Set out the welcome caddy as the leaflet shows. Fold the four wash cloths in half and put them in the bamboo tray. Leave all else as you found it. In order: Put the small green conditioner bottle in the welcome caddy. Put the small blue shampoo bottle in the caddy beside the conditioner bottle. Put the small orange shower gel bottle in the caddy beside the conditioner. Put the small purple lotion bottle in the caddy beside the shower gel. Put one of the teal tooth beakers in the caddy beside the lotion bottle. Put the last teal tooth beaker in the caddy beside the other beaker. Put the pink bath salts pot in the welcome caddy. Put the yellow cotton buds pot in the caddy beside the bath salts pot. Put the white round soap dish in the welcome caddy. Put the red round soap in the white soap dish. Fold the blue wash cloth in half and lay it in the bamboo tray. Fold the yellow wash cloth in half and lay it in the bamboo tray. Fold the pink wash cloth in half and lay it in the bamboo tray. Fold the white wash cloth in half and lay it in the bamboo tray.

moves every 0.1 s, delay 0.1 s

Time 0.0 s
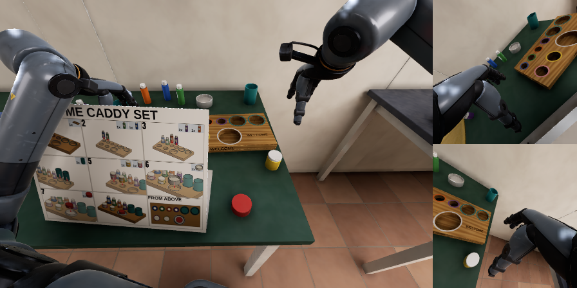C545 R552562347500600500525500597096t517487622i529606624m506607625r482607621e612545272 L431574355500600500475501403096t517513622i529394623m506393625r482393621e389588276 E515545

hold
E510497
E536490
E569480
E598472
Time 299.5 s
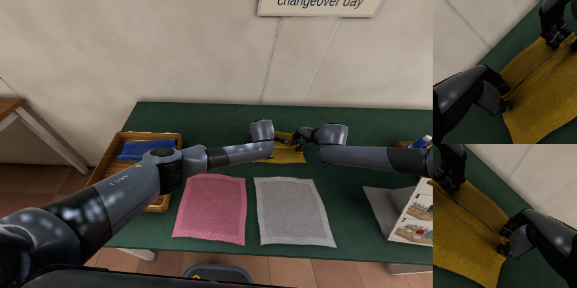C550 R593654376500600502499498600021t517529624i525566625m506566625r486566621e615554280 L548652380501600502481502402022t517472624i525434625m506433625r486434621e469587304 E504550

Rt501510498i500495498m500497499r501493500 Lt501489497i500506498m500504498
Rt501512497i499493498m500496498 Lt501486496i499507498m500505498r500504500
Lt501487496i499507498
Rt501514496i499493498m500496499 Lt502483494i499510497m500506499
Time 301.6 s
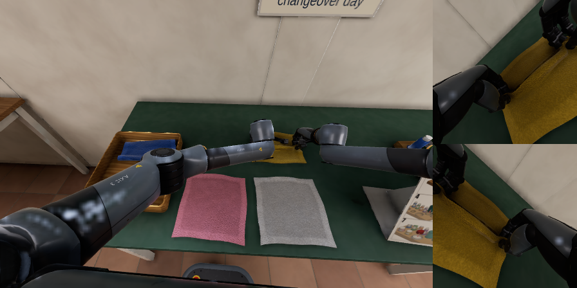C550 R593654376500600502499498600004t518540622i525560625m506561624r487555621e615555280 L548652380501600502481502402002t517458621i525440624m506440624r487444622e469587304 E504550

R501493500i498481492 L499492500t504475487m500510496r500501500
R501489500r500499500 L499489500t504474487i498520492r500502500
R500486500 L499487500
R500484500 L499485500
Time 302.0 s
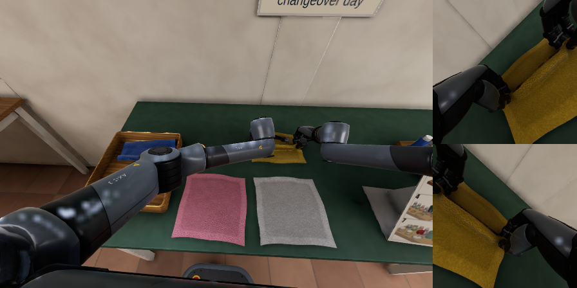C550 R593651375500600502499498600004t518540622i525560625m506560624r487554621e615552279 L548649380501600501481501402001t517459622i525441625m506441624r487446621e468586305 E504550

R500483500 L499483500t504473487
R499482500 L498482500
R498481499e500484499 L497480499m500510496
R496479499e500482498 L495479498
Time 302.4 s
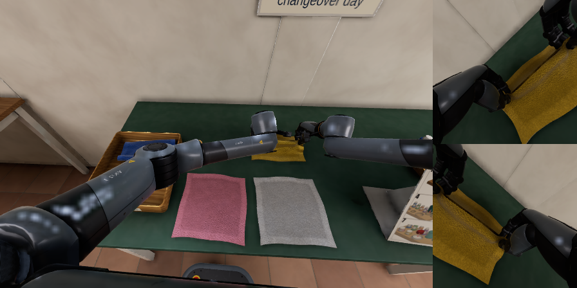C550 R593644375500600502499498600004t518540622i525560625m506560624r487554621e616547278 L548642380501600501481501402001t517458622i525441625m506441624r487447621e465585307 E504550

R494477499500499500500 L493478498t504473486r500501500
R493477499 L492478498501500500500i498521491
R492477499500499500500 L491478497
R489478499 L489479497e484494506
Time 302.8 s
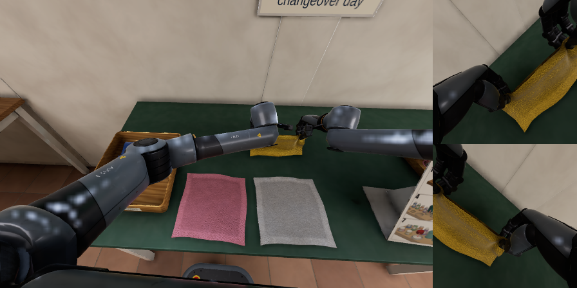C550 R590633375500600502498498600004t518540622i525560625m506560624r487554621e616539276 L545632379501600502481503402001t517458622i525441625m506441625r487447621e459583309 E504550

R488479499500499500500 L487480497500499501500
R487481499501499500500 L486481497
R485483499501499500500 L485484496500499500500
R484485499 L483486497501499500500
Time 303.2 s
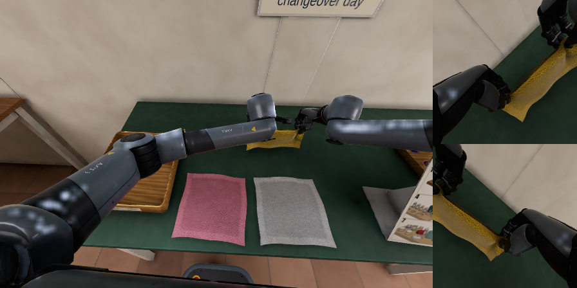C550 R586626375500600503497497600004t518540622i525560625m506560624r487554621e617536275 L540624378500600503482503402001t517458622i525441625m506441625r487447621e454581311 E504550

R482487499 L481488498
R480488499501499500500 L479489498
R478490499e497495503 L478491498500500500500
R478493499e496496505 L477493499501500500500
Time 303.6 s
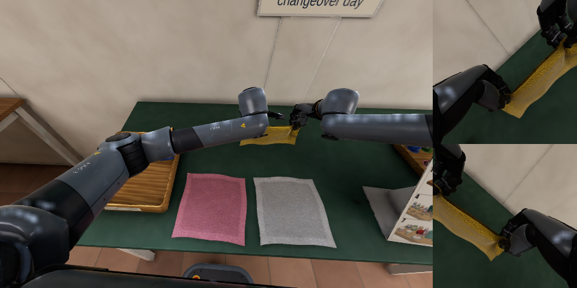C550 R577619374500600504495496600004t518540622i525560625m506560624r487554621e616533275 L531618376501600504483504402001t517458622i525441625m506441625r487447621e443582311 E504550

R477494499501500500500e496498506 L477493499
R476495499 L476494499
R476495498 L476495499501499500500
R477495498 L476495499
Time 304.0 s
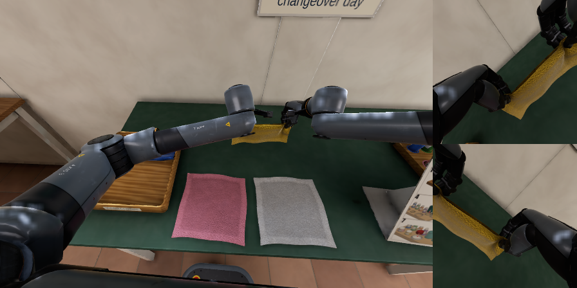C550 R567617374500600505495495600004t518540622i525560625m506560624r487554621e614533278 L521616376501600505483505402001t517458622i525441625m506441625r487447621e434583310 E504550

R476494499501499500500 L476494499e478497497
R475494499 L476494499
R476495499501500500500 L476495499501500500500
R477495499501500500500 L477495499
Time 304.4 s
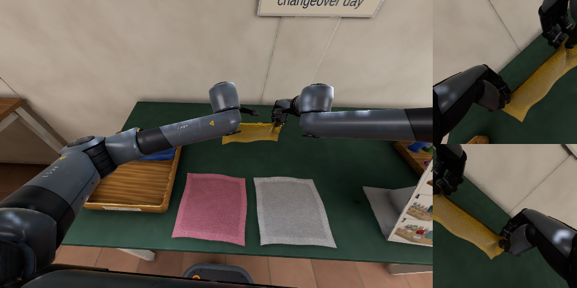C550 R558615373500600506495494600004t518540622i525560625m506560625r487554621e612533281 L513613376501600507484507402001t517458622i525441625m506441625r487447621e427582308 E504550

R479495498 L479495499
R481495499e493497508 L481496499
R483496499501500500500e493496507 L483495499
R484496499 L484496499501499500500
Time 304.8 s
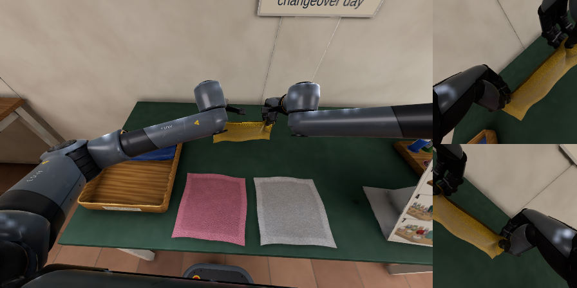C550 R549613373500600507495493600004t518540622i525560625m506560625r487554621e609533284 L504612375501600507484508402001t517458622i525441625m506441625r487447621e419582306 E504550

R487497499 L486497499
R489497499500499500500 L488497500
R491498499 L491497500
R493498500 L493499500
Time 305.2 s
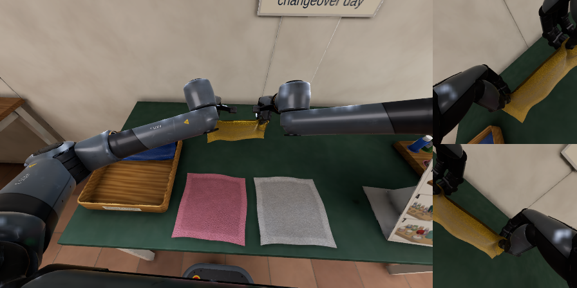C550 R542611373500600508494492600004t518540622i525560625m506560625r487554621e607532287 L497610375501600508485509402001t517458622i525441625m506441625r487447621e413581303 E504550

R496499500 L495499500
hold
L500500499
hold
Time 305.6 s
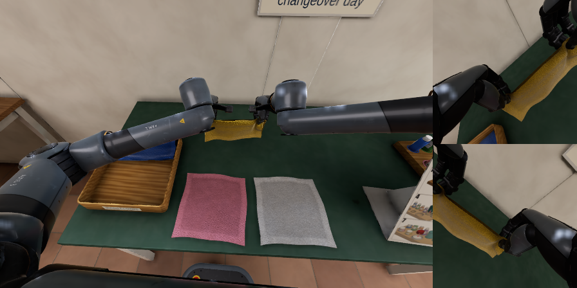C550 R541611373500600508494492600004t518540622i525560625m506560625r487554621e606532287 L495609375501600508485508402001t517458622i525441625m506441625r487447621e413581303 E504550

hold
hold
hold
hold
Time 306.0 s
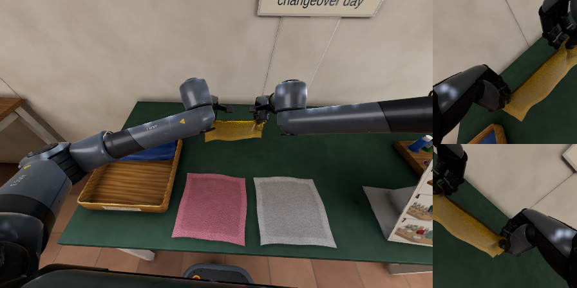C550 R541611373500600508494492600004t518540622i525560625m506560625r487554621e606532287 L496610375501600508485508402001t517458622i525441625m506441625r487447621e413581303 E504550

hold
hold
R500499500501500500500
hold
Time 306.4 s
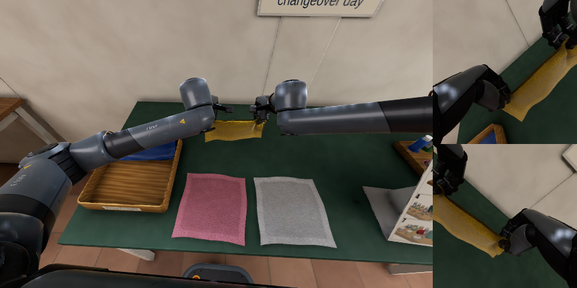C550 R541611373500600508494492600004t518540622i525560625m506560625r487554621e606532287 L496610375501600508485508402001t517458622i525441625m506441625r487447621e413581303 E504550

hold
hold
hold
hold
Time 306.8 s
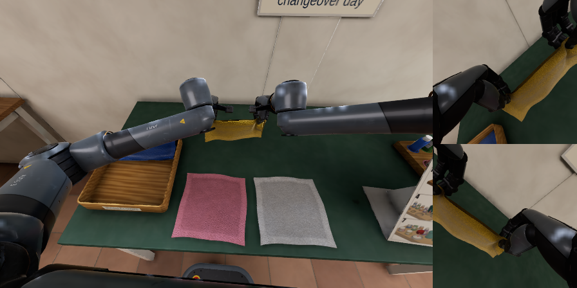C550 R541611373500600508494492599004t518540622i525560625m506560625r487554621e606532287 L496610375501600508485508402001t517458622i525441625m506441625r487447621e413581303 E504550

R497500500 L496499500
R493500499 L492499500501500500500
R489500499 L489499500
R488499499501500500500 L487499500e489496495
R486499500 L485499499e487495494
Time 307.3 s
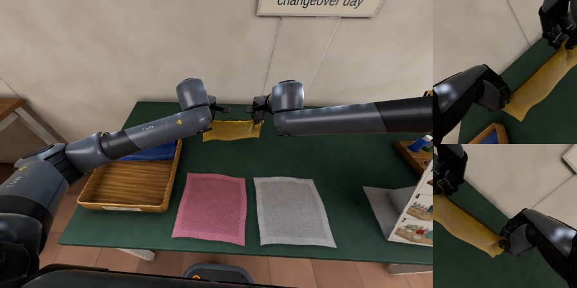C550 R538611373500600508494492599004t518540622i525560625m506560625r487554621e605533289 L493609375501600509485509402001t517458622i525441625m506441625r487447621e410581301 E504550

R484500500 L483499499501500500500
R482500500501499500500 L481499500
R479499499 L479499500501500500500
R477499499502500500500e487500511 L476499499501500500500
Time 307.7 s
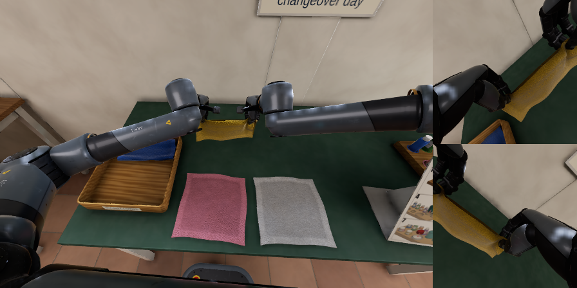C550 R530611373500599510493490599004t518540622i525560625m506560625r487554621e601534293 L485609375501599510485510402001t517458622i525441625m506441625r487447621e403579297 E504550

R475499499 L474498499502499500500
R472499499502500500500 L472498499
R471499499 L471498500501500499500
R471500499502499501500 L471498500501500499500
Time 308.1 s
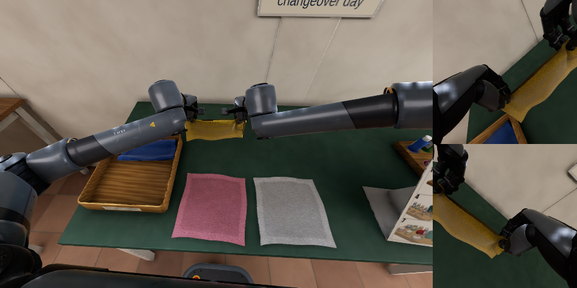C550 R520610373500599512494488599004t518540622i525560625m506560625r487554621e596535297 L475608375501599512486512402001t517458622i525441625m506441625r487447621e397578292 E504550

R472499500e482502511 L471499499502500500500
R472499499502499500500e481502511 L472498499502499500500
R471499499502500500500e479501511 L471498499
R470500499502500500500 L470498499501500500500e483485482
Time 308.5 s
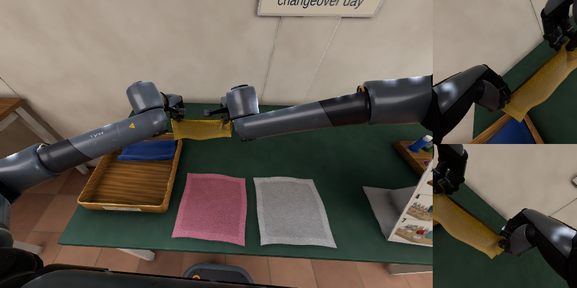C550 R508610373499599515493485599004t518540622i525560625m506560625r487554621e588536302 L463608375502599515486515402001t517458622i525440625m506441625r487447621e389575284 E504550

R470500499i498480492 L470499499502500500500e484485481
R471499499502499500500 L470499499e486485482
R471499499 L471499500502500499500
R471500499502500501500 L471500500
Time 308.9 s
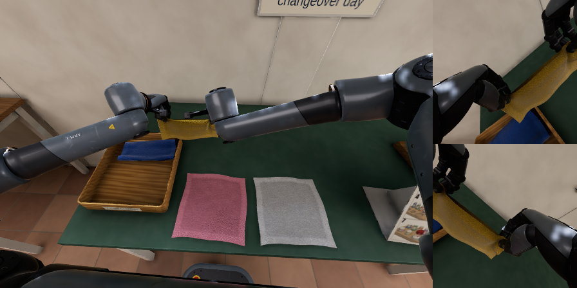C550 R495610372499599517492483598004t518540622i525560625m506560625r487554621e578537307 L450607374502599517486517402001t517458622i525440625m506441625r487447621e382569276 E504550

R472500500 L471500500501500500500
R471501500502500500500 L471500500502499500500
R471501500t503528486 L470501500
R471500499502500500500e474504504 L470501500501500500500
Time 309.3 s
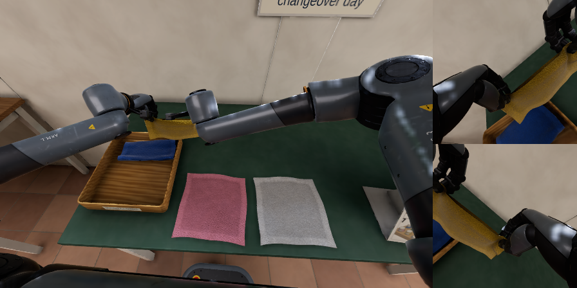C550 R483610372499598519493480598003t518540622i525561625m506560625r487554621e568540310 L438607375503598519487520403001t517458622i525440625m506441625r487447621e378563269 E504550

R471500499m500489495e472503503 L470500500502500500500
R471500499502500500500e472504502 L470501499502500500500
R471501499e473506501 L470501499m500511495
R471501500502499501500e474505499 L471501500501500500500
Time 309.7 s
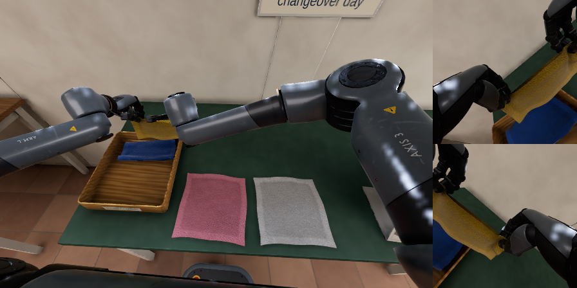C550 R470611372499598522493478597003t518541622i525561625m506560625r487554621e556542311 L425608375503598522487522403001t517458622i525440625m506441625r487447621e375556262 E504550

R472501500 L472501500502500500500
R472500500502500500500 L471501500
R472499500 L471499500502500500500
R474503499502500500500 L474502500
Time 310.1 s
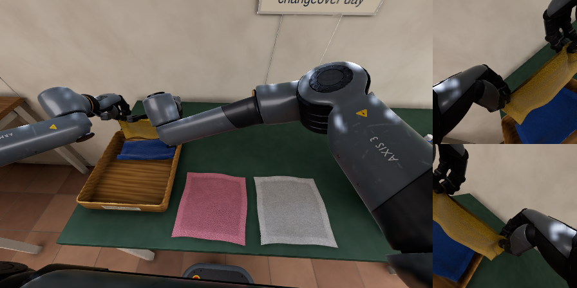C550 R457609373498597524493476597003t518541622i525561625m506560625r487554621e545543310 L412607375503597524486524404001t517458622i525440625m506441625r487447621e374548258 E504550

R478505499 L477504500501500500500
R484508500501500501500e482506496 L483507500501499500500
R489510501502500501500 L488510500502499500500
R493511501 L493512500502500500500
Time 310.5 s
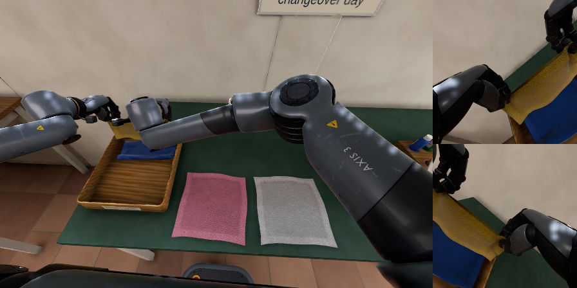C550 R448612372498597526493474596003t518541622i525561625m506560625r487554621e535547308 L403609375504597525487526404001t517458622i525440625m506441625r487447621e374545256 E504550

R496513500502500500500 L496514500
R498512500 L497513500502500500500
R500512500501500500500 L499512500
R500510500 L500510500
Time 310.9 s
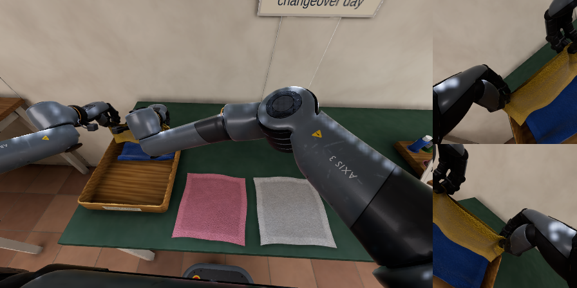C550 R445618373498596528493472596003t518541622i525561625m506561625r487554621e531552307 L400615375504596528487528405001t517458622i525440625m506441625r487447621e373551255 E504550

R500509500501500500500 L500508501501500500500
hold
R501502500 L500501500
hold
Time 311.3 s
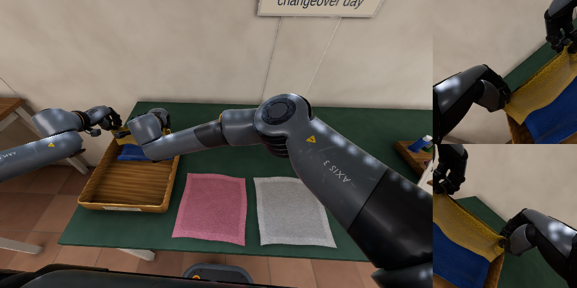C550 R445622373498596529493471595003t518541622i525561625m506561625r487554621e530554307 L400619375504596529487529405001t517458622i525440625m506441625r487447621e373555255 E504550

hold
hold
hold
hold
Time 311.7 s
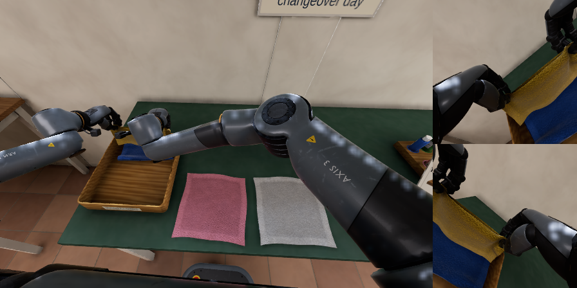C550 R445622373498596529493471595003t518541622i525561625m506561625r487554621e530554307 L400619375504596529487529405001t517458622i525440625m506441625r487447621e373555255 E504550

hold
hold
hold
hold
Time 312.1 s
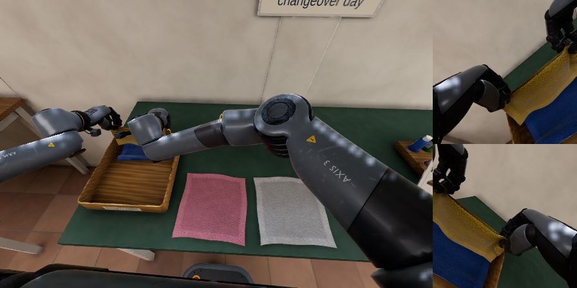C550 R445622373498596529493471595003t518541622i525561625m506561625r487554621e530554307 L400619375504596529487529405001t517458622i525440625m506441625r487447621e373555255 E504550

hold
hold
hold
R500500501 L501501501
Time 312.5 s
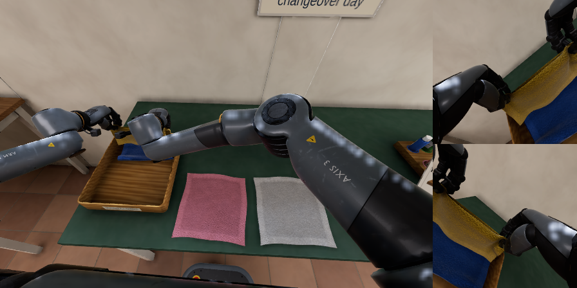C550 R445622373498596529493471595003t518541622i525561625m506561625r487554621e530554307 L400619375504596529487529405001t517458622i525440625m506441625r487447621e373555255 E504550

R501501503501499500500 L501502503
R501503505 L501503504
R501504506 L501503505
R501504506e499510499 L500504507501500500500
